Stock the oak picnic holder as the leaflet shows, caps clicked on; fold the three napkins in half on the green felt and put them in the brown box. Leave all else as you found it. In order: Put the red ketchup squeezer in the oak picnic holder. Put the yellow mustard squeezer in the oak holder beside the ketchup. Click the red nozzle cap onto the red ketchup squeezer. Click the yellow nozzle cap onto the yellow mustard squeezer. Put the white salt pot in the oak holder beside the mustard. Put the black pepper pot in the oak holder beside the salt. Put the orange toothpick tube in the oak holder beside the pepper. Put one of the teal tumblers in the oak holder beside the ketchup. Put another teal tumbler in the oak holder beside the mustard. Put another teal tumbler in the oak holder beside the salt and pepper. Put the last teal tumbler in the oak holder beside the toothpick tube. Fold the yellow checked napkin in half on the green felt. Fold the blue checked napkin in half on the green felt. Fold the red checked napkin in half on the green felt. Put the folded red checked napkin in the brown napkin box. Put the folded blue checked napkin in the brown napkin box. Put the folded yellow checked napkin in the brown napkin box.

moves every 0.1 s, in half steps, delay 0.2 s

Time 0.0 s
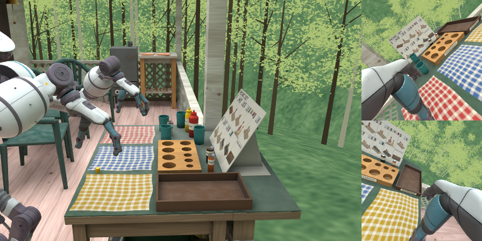C518 R434605510501600500597499475119t521486652i530630654m506630655e349585422 L439620659500600499403500525119t521513652i530370654m506370654e348633730

hold
L506498501t500497501i500503501m500504500
L514494501500498500500t500493501i500507501m500507500
L527488501500496500500t500490501i500510501m500510500
L539482503500496500500t500490500i500510500m500510500
L554476504500494500500t500490500i500509500m500511500
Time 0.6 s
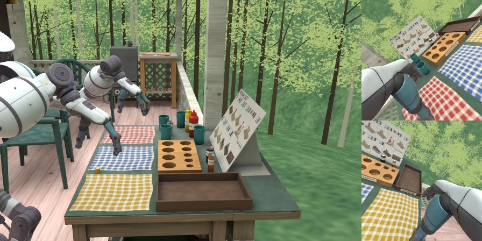C518 R434605510501600500597499475119t521486652i530630654m506630655e349585422 L442619660500600499403500523108t522506653i530378655m506377654e350630731

L568470506500492500500t500499500i500499500m500501500
L566472506500492498500t500491501i500505500m500504500
L554478504500494498500t500497500i500501500m500502500
L545484502500496498500t500496500i500503500m500505500e514438510
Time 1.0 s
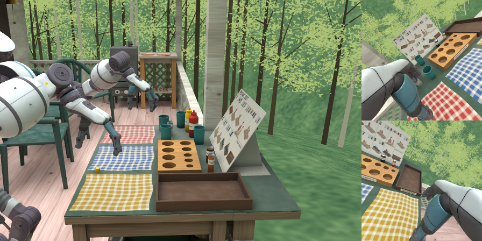C518 R434606510501600499597499475119t521486652i530630654m506630655e349585422 L455613661499600500402499519094t522499654i530384655m506384654e357613734

L541484503500496498500t500502500i500499500m500501500e512440508
L543484504500494498500t500490500i500507500m500504500e529484491
L549486501500494498500t500499500i500501500m500502500e553540468
L555490500500496498500t500499500e565564454
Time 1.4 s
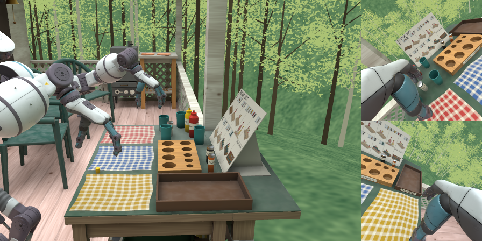C518 R434605510501600499597499475119t521486652i530630654m506630655e349585422 L464609662499600500401499515085t522494654i530388655m506389654e361603735

L561492501500494498500t500504500i500499500e564550452
L572492503502492500500
L582492505502490500500e565506456
L590496504502488498500e561502456
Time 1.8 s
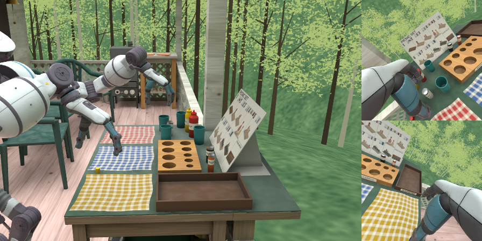C518 R434605510501600499597499475119t521486652i530630654m506630655e349585422 L478607663499600500401499510084t522493654i530389655m506390654e376613725

L592500506502488498500
L591506506502490498500
L589508506502490498500
L585506507502490498500
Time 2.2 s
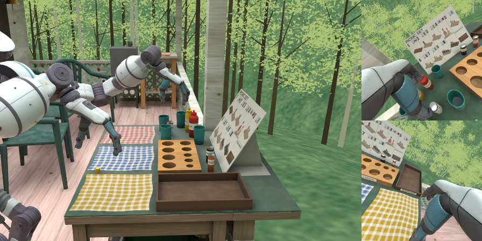C518 R434606510501600499597499475119t521486652i530630654m506630655e349585422 L497607664499600499400499502084t522494654i530389655m506390654e390614714

L578506506501490496500
L566506506501492496500
L552506505502494498500
L535502504502496498500
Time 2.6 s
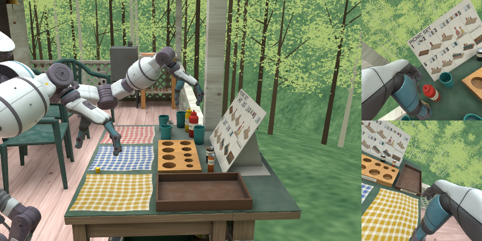C518 R434606510501600499597499475119t521486652i530630654m506630655e349585422 L514608665499600499400499495084t522494654i530389655m506390654e400614703

L521502502502496498500
hold
L502502502
hold
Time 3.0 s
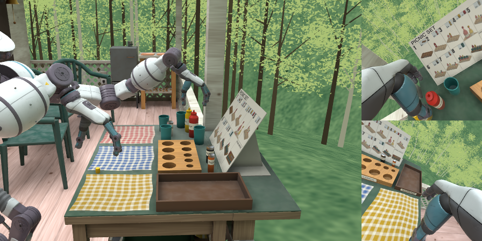C518 R434606510501600500597499475119t521486652i530630654m506630655e349585422 L519609665499600500400499493084t522494654i530389655m506390654e403613700

hold
L500506500m500502500
L500512500t500497500i500503500m500505500
L500522500m500505500
L500530500i500503500
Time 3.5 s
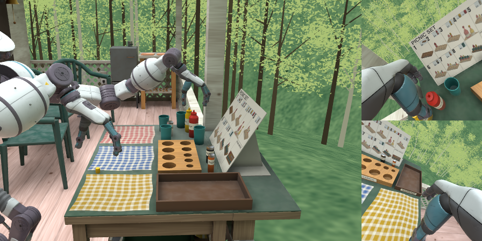C518 R434606510501600500597499475119t521486652i530630654m506630655e349585422 L519610666500600500400500492083t522494654i530389655m506391655e403614700

L500540500t500498500i500503500
L502548498t500498500i500503500
L502554498t500497500i500503500e484518511
L500558498t500495500m500503500
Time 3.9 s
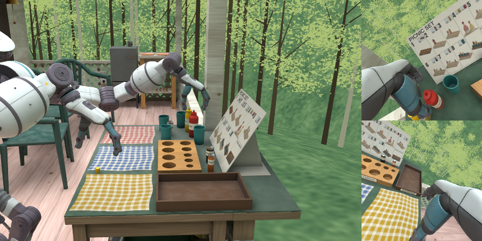C518 R434606510501600500597499475119t521486652i530630654m506630655e349585422 L520617666500600500400500492076t522491654i530394655m506395655e400618701

L500554500t499501500i500499500m500501500
L500550500t500501500i500500499
L500542500t500501500m500499500
L500534500i500501500
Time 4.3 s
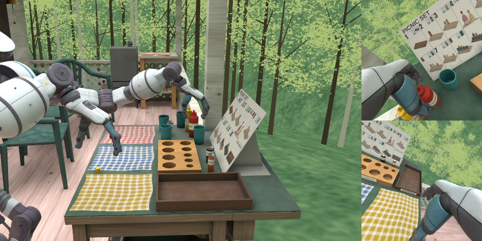C518 R434605510501600500597499475119t521486652i530630654m506630655e349585422 L520629665500600500400500492072t522488654i530395655m506397655e397622703

L500522500
L500514500
hold
hold
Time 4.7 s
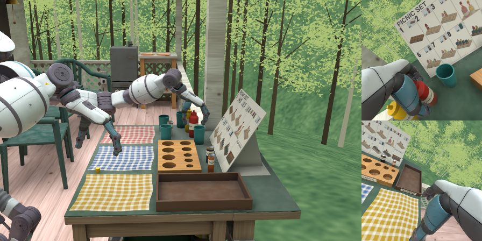C518 R434606510501600500597499475119t521486652i530630654m506630655e349585422 L520635665500600500400500492072t522489654i530396655m506396655e396624704

hold
Lt500499500i500503500m500504500
Lt500495500i500507500m500507500
Lt500492500i500509500m500510500
Lt500490500i500510500m500510500
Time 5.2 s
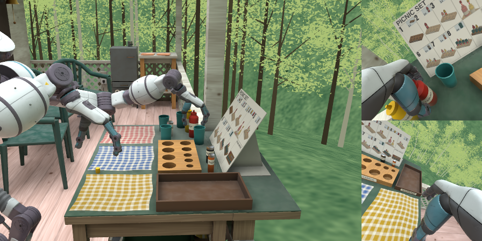C518 R434606510501600500597499475119t521486652i530630654m506630655e349585422 L520635665500600500400500492070t522488654i530398655m506398655e396624704

Lt500490500i500505500m500505500
Lt500491500i500506500m500505500
Lt500499499i500503499m500501499
Lt500492498i500508499m500504499
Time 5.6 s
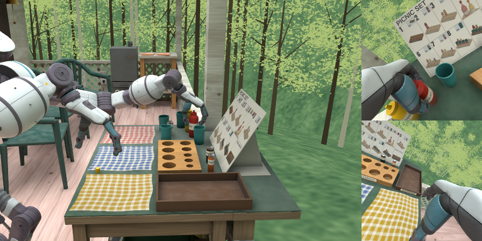C518 R434606510501600500597499475119t521486652i530630654m506630655e349585422 L520635665500600500400500492049t522478654i529408655m506408655e396624704

Lt501484496i500511497m500505498
Lt502480496i500512498m500506499
Lt502483496
Lt502482496i500515497m500507499
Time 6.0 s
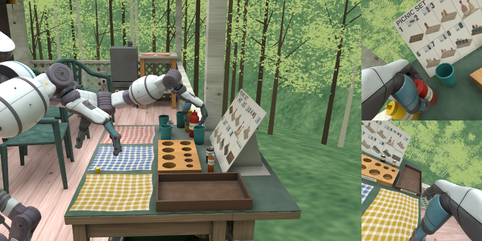C518 R434606510501600500597499475119t521486652i530630654m506630655e349585422 L520636665500600500400500492042t521474653i530411654m506413653e396624704

Lt502484497i500514497m500506499
Lt501487498i500513498m500505499
Lt501489498i499510498m500503499
L500496500t501483497i499514497m500505499
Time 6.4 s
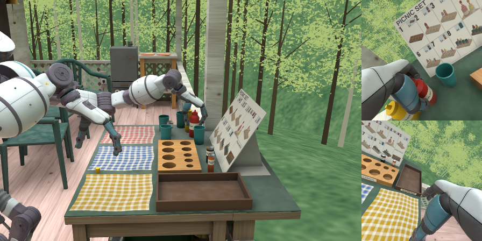C518 R434606510501600500597499475119t521486652i530630654m506630655e349585422 L520635665500600500400500492041t522474653i530411654m506414654e396624704

L500490500t502481497
L500480500t502480496i500515497m500506499
L500468500
L500458498t502483496i500514497
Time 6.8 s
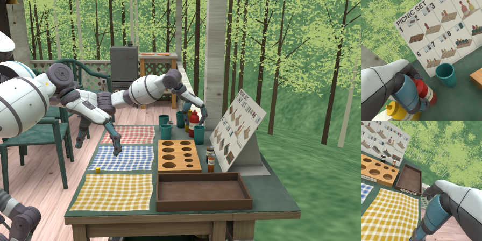C518 R434606510501600500597499475119t521486652i530630654m506630655e349585422 L520635665500600500400500492041t522474653i530412655m506415654e396624703

L500446498t501484497i499513497m501505498
L500436498t501486498i499512498m501504499
L499426496t501487498i500511498
L495430483m500503499
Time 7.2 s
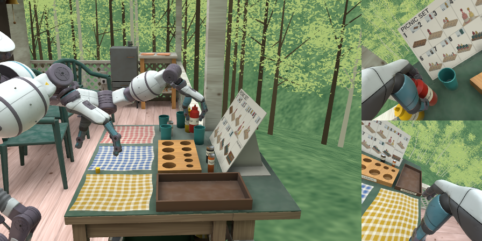C518 R434606510501600500597499475119t521486652i530630654m506630655e349585422 L520625665500600500400500492041t522475653i530412655m506415654e399620702

L491438463500500498500t501487498i500509498
L486458446502500498500t501488498e518486485
L484478434502500498500t501489498
L481494426i499508498
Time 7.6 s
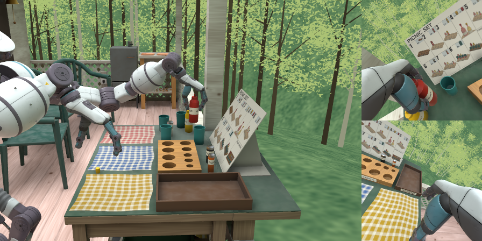C518 R434606510501600500597499475119t521486652i530630654m506630655e349585422 L519611660501600500400501492041t521475653i530412655m506415654e403616699

L480500424500500498500m500502499
L482500426t502488498
L481502426500500498500t502486498i500509498m500503499
L480502424t502485498i500511498m500504499
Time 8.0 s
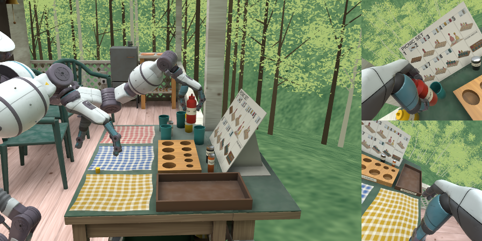C518 R434606510501600500597499475119t521486652i530630654m506630655e349585422 L515610644502600500400503492041t521475653i530412655m506415654e406618694

L480502424502502498500e517506472
L481502426e515506473
L481508426500500498500t501487498e515512469
L485520438t501488498i499510498e509518474
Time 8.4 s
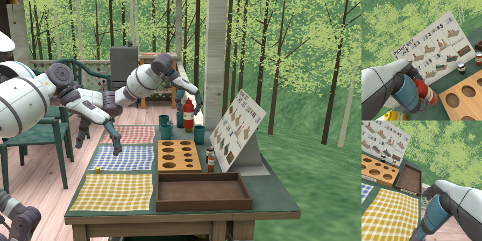C518 R434606510501600500597499475119t521486652i530630654m506630655e349585422 L511611628504600501400504493041t522475653i530412655m506415654e410620688

L490534457t501489498i499509498m500503499
L494538479t501490498
L497536492i500508498m501502499
L498530500
